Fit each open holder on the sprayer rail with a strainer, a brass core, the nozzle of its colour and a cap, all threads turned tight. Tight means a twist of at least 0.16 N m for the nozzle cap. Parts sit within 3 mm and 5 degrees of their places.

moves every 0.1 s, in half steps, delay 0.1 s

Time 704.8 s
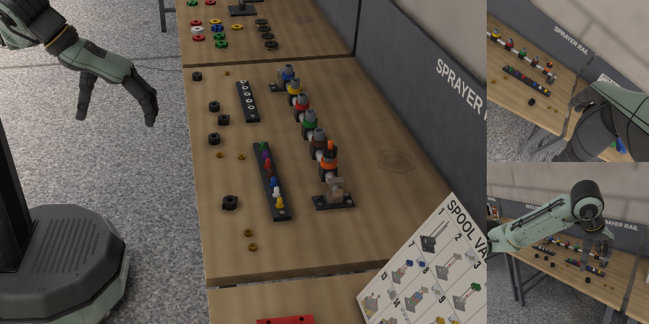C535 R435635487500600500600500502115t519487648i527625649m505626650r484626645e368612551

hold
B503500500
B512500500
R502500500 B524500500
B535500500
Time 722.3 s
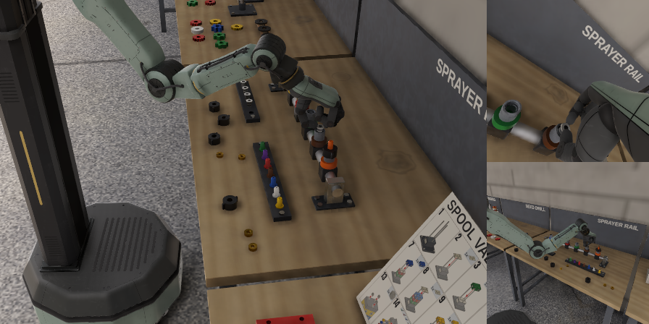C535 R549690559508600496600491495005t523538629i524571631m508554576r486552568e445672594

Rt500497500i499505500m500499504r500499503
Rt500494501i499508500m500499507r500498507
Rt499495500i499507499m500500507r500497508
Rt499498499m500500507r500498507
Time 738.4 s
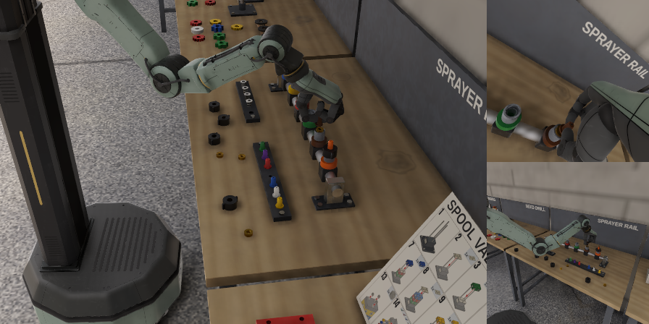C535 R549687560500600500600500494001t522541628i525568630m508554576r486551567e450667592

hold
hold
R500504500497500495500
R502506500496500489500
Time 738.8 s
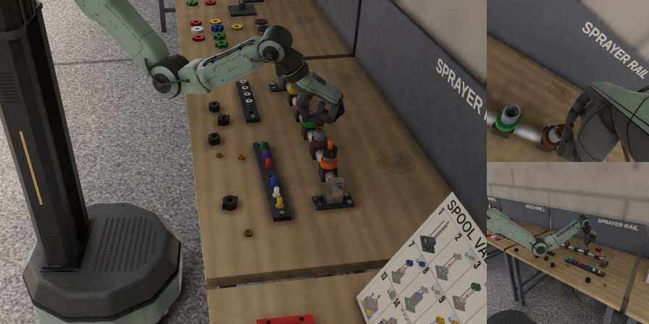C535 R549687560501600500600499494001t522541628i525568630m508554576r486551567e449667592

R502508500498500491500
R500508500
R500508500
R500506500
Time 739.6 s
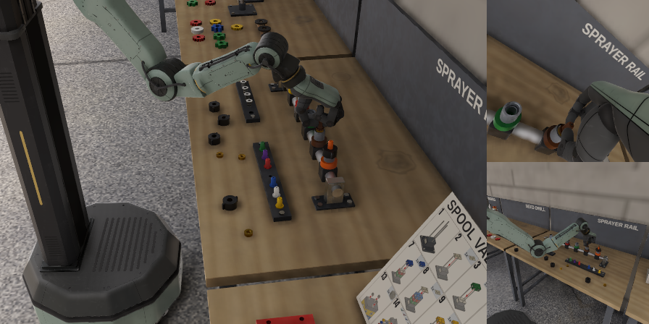C535 R549690560506600498600494494001t522541628i525568630m508554576r486551567e447670594

hold
R498500500500498500500t500502500i500497499
Rt500499500i500499500
R500500500500498500500i500501500
hold
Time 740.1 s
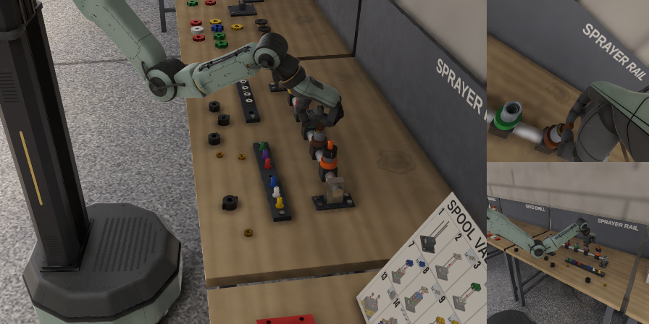C535 R549690560506600498600494495002t522540628i525568631m508554576r486551567e446670593

Rt500499500i500501500
Ri500501500
Rt500494501i499506499m500500501r500500501
Rt500494500i499508499m500499506r500498506
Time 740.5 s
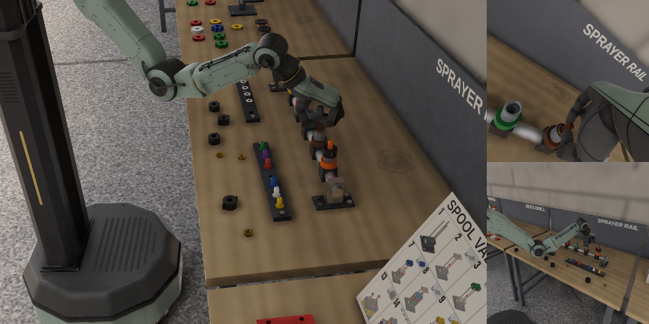C535 R549690560506600498600494495004t522539628i525570631m508554576r486551567e447670593

Rt500496500i499506500m500498509r500497508
R500496500t501500500m500498509r500497508
R500484500t500501501m500500507r500499506
R498470500t500498500i499503500m500500505r500500504
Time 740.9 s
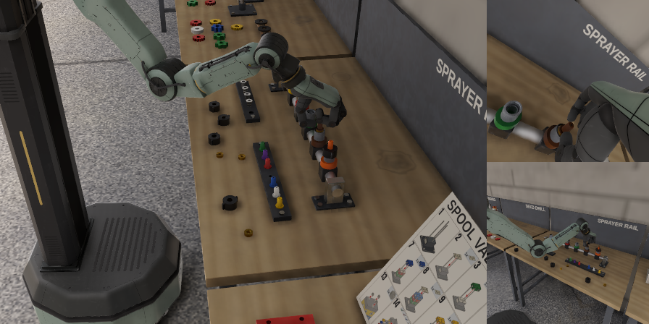C535 R549689560506600499600494495011t523535628i524577630m508552585r486548576e447670593

R493468494500502500500t500494500i499506500r500500503
R482474488t500491501i499509500r500500502
R458486470500508502500t500491501i499509500
R431496452502512502500
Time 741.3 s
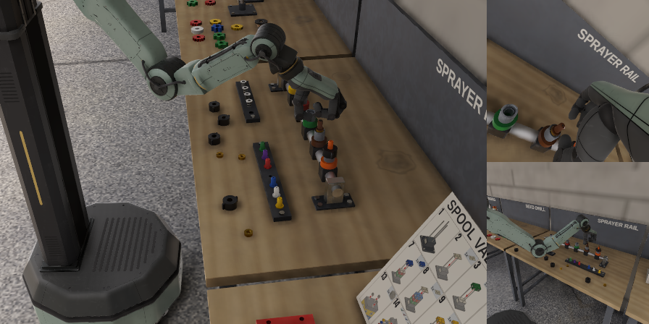C535 R547683558506600498600494494019t522530629i523583630m508552589r486548579e447669592

R417504442502514502500t499497499
R414510437502514502500
R412516437502514502500
R411520439501516504500
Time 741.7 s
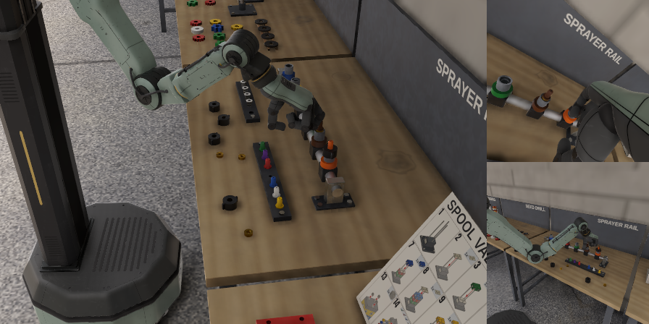C535 R528684544504600498598495483028t522524629i522589630m508552589r486548580e438674588

R413524439501516504500
R415528440502514502500
R415536440502514502500
R417542440501514504500
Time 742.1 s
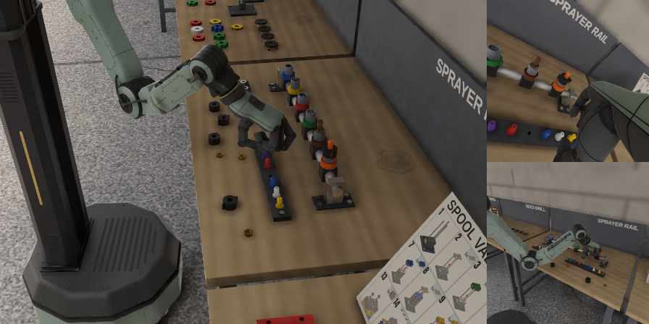C535 R509690531503600499596497472028t522524628i522589630m508552589r486548580e427680586

R422552445501514504500
R429562451502512502500
R445568461500510502500
R461568473500506502500
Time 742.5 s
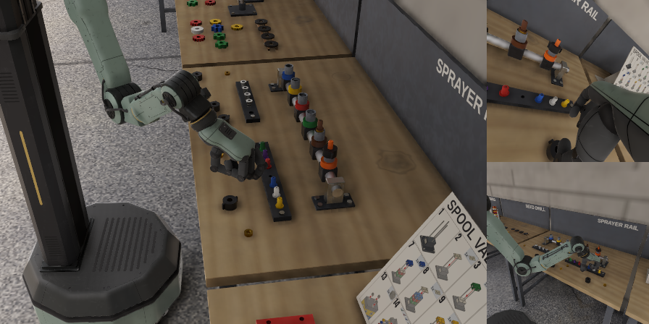C535 R493702519501600500593499463028t521524628i522589630m508552589r486548580e417684585

R478554487500504502500
R493536494
R498518498
hold
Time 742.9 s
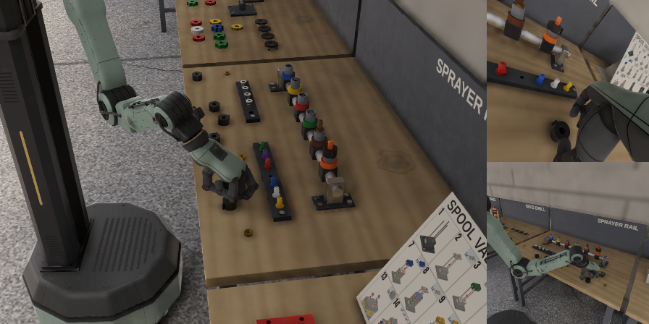C535 R489713516500600501592500460028t521524628i522589630m508552589r486548580e412687588

hold
R502498502
hold
hold
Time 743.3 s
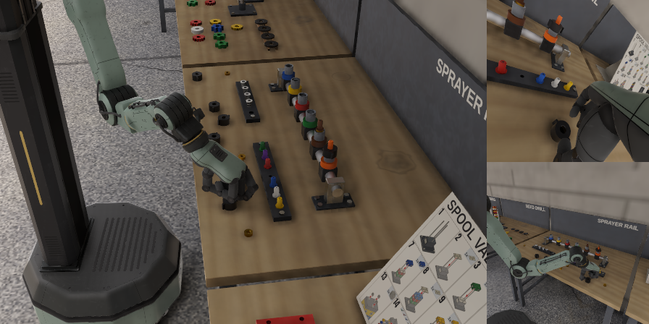C535 R489713516500600500592500460028t521524628i522589630m508552589r486548580e412687588

R500512500
R502524500t501502500i500498500
R502528500t501505500i501495500
R502526500
